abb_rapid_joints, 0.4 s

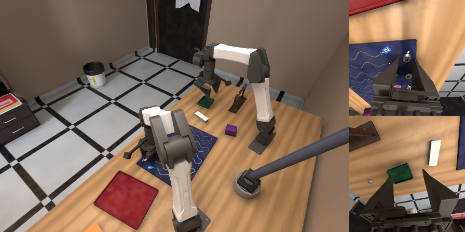R joints 1 27 71 84 90 -1, 397 -296 118, -5 0 -100, -3 100 0, 75. L joints 23 23 101 57 90 -73, 395 205 20, 0 0 -100, 100 -9 0, 35. Camera -23 472 737, 50 -54 -68, -72 -69 2
T_ROB_R: MoveAbsJ [0.8,27.5,71.5,83.9,90.1,-1.1], vmax, fine, tool0;
T_ROB_R: g_MoveTo 75.0;
T_ROB_L: MoveAbsJ [22.8,22.5,100.8,56.5,90.0,-72.6], vmax, fine, tool0;
T_ROB_L: g_MoveTo 35.0;

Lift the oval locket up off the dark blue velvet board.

T_ROB_L: MoveAbsJ [22.8,22.1,101.4,56.1,90.0,-72.5], vmax, fine, tool0;
T_ROB_L: g_MoveTo 29.1;
